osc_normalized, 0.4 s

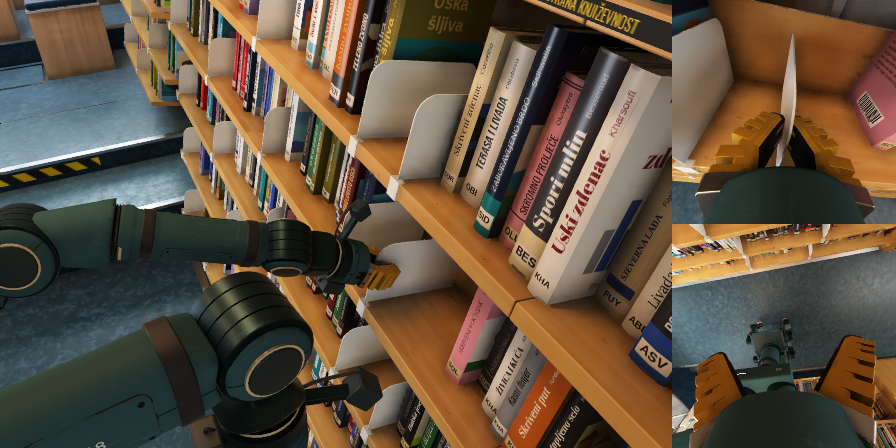R 560 -212 1250, 0 0 -100, 0 -100 0, 87. L 860 114 1119, 84 -1 -54, -1 -100 0, 1. Camera 508 -475 1745, 32 72 -61, 91 -42 -1

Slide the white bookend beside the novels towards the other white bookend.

[0.000, 0.000, 0.000, 0.000, 0.000, 0.000, -1.00, -0.005, 0.241, 0.000, 0.000, 0.000, 0.000, 1.00]
